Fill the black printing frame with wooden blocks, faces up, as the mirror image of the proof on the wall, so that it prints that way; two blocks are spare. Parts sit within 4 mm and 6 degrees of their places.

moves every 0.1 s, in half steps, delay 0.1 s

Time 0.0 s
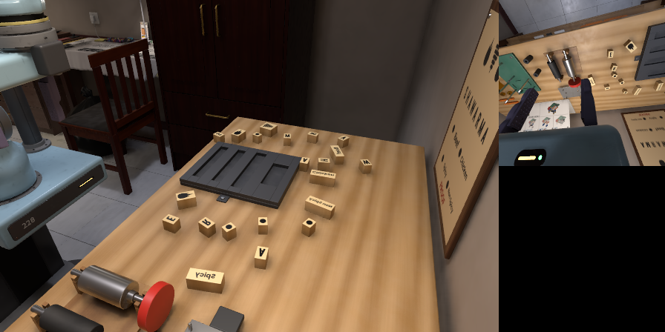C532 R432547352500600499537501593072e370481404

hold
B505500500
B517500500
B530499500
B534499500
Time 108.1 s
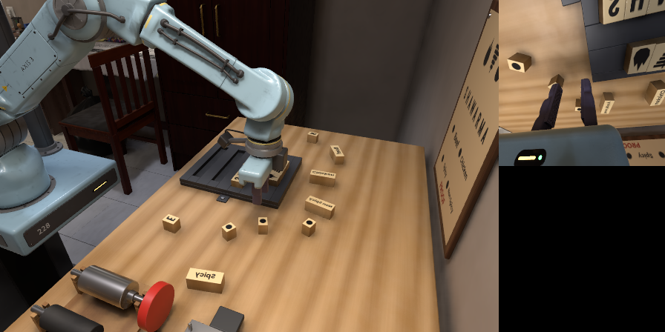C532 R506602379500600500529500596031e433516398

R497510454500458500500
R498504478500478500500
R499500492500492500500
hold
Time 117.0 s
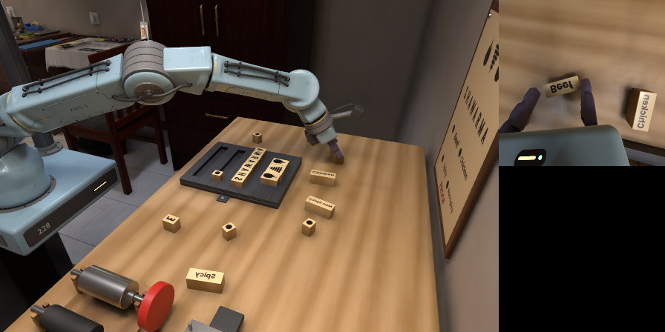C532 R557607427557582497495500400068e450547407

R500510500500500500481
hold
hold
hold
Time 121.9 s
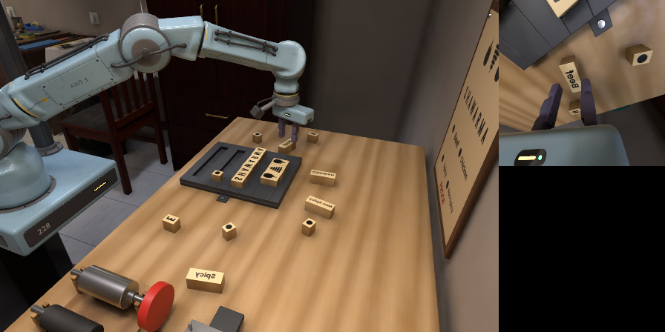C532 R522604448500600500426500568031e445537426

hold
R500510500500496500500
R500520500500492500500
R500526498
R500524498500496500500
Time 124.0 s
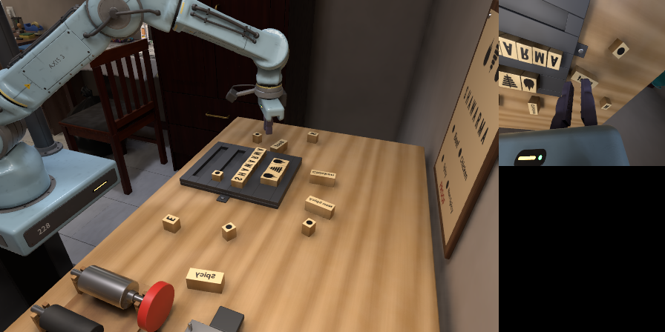C532 R510596443500600505487495599013e435519423

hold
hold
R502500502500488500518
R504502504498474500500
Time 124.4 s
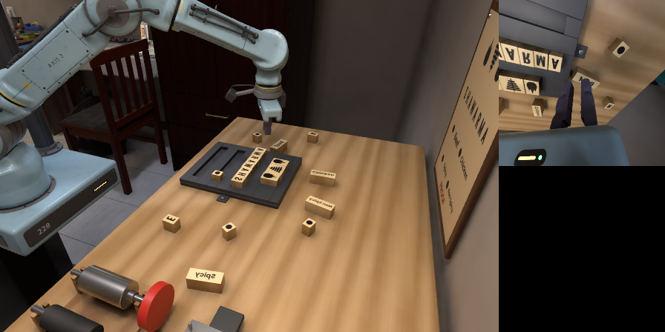C532 R510596443499600505487495599013e435518422

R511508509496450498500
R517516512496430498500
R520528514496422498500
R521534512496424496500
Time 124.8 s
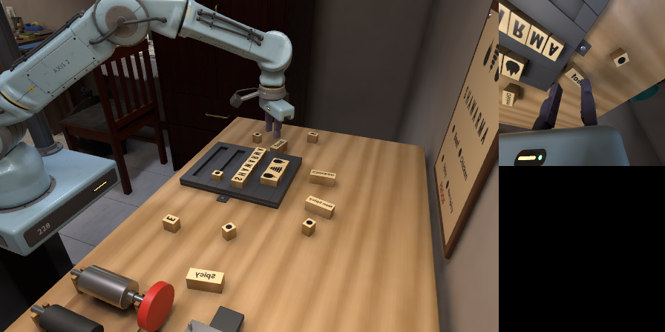C532 R513598445499600502449497586031e438522422

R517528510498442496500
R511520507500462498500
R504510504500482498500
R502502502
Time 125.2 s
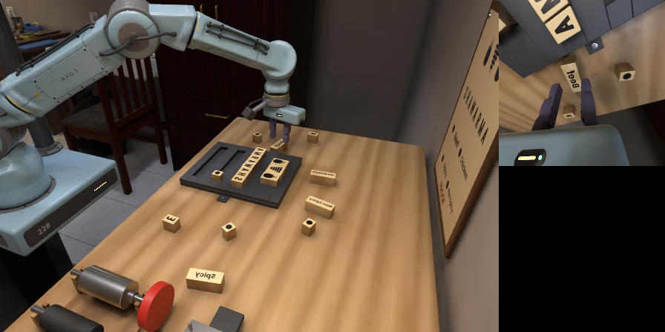C532 R516603447500600500421500562031e441528423

R500498500500500500500
hold
hold
R500508500
R500518500498500500500
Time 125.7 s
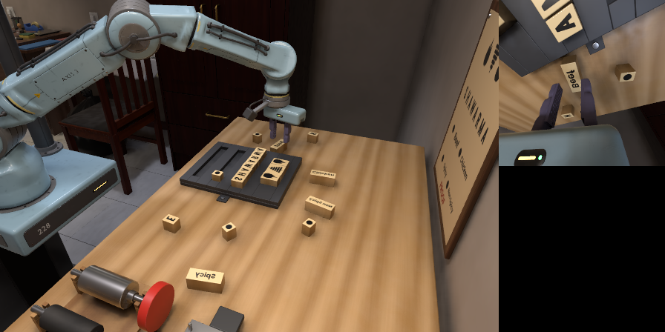C532 R516604447500600500420500560031e441529423

R500524500
R500522502
R500516500
R500508500500500500482
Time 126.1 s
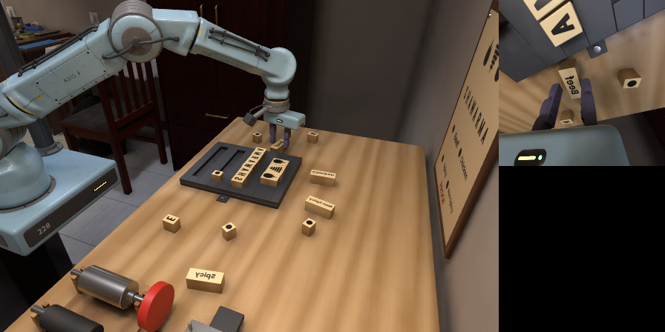C532 R516607447500600499420500560031e442531423

R500502500
hold
hold
R500498500
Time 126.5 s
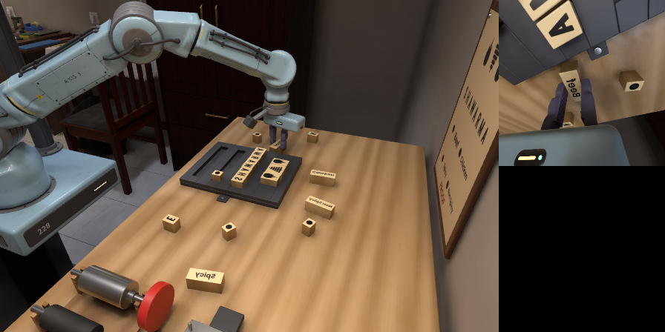C532 R516609447500600499420501560021e443531423

R500482500
R498462500500502500500
R492444497500514500500
R485438492502530502500
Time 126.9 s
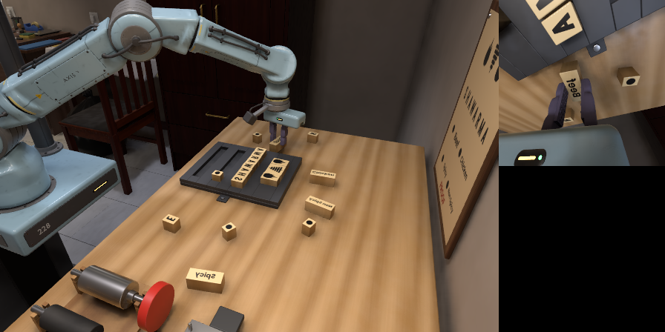C532 R516606447500600499420500560021e442529423

R470454485502556504500
R460480480504580504500
R453496479504594504500
R455498477506600501500
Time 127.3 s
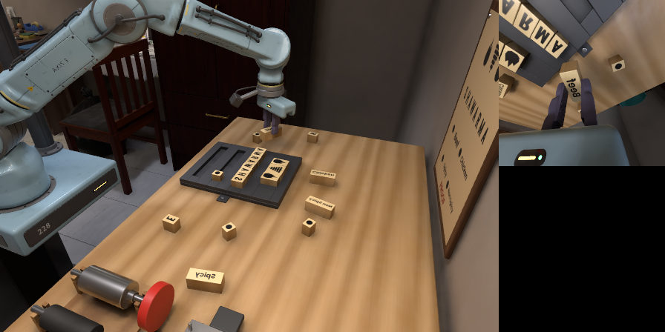C532 R510596444499600502450498586021e436520422

R459498476506604501500
R465498474506604501500
R471500471506606499500
R472498467506606497500
